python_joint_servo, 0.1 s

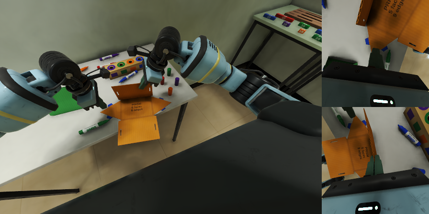R joints 87 30 -51 103 -112 85 -22, 555 -85 90, 20 44 -88, 97 -22 11, 1. L joints 101 26 -72 93 -106 91 -30, 546 89 51, 4 -14 -99, -100 5 -5, 0. Torso joints 342. Base. Camera 200 -27 469, 50 -20 -84, -38 -93 0
right.servo_j([1.520, 0.531, -0.884, 1.792, -1.955, 1.485, -0.382])
right.gripper.move(0.001)
left.servo_j([1.771, 0.462, -1.257, 1.623, -1.853, 1.587, -0.531])
left.gripper.move(0.000)
torso.move(0.342)
base.move(0.000, 0.000, 0.000)

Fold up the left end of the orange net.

right.servo_j([1.511, 0.539, -0.891, 1.826, -1.990, 1.475, -0.352])
right.gripper.move(0.000)
left.servo_j([1.811, 0.459, -1.294, 1.544, -1.836, 1.641, -0.717])
